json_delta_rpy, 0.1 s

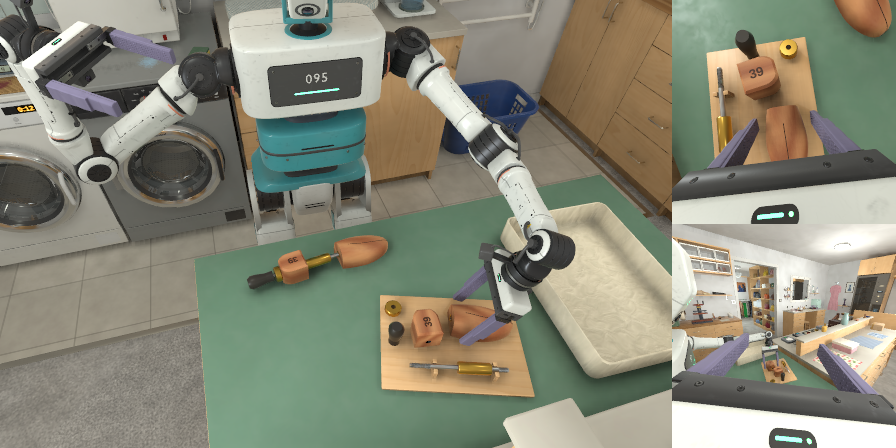R 315 -311 1333, 58 81 -7, 80 -59 -13, 128. L 584 225 858, -11 -36 -93, -96 28 1, 96. Base. Camera 998 -158 1687, -66 16 -74, 23 97 0

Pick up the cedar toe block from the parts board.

{"left": {"position": {"x": -0.1, "y": -1.0, "z": -3.4}, "rotation": {"roll": -0.1, "pitch": -0.3, "yaw": 0.0}}}
